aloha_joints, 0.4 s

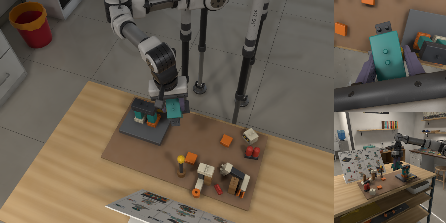R joints 52 94 -75 105 -77 98 32, 712 27 161, -2 12 -99, 39 -91 -12, 47. Torso joints 641. Base. Camera 1264 283 1025, -51 -26 -82, -39 92 -5
[0.914, 1.647, -1.316, 1.839, -1.338, 1.713, 0.560, 0.43, 0.641, 0.000, 0.000, 0.000]

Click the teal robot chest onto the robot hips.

[0.918, 1.847, -1.393, 1.811, -1.267, 1.710, 0.977, 0.34, 0.639, 0.000, 0.000, 0.000]
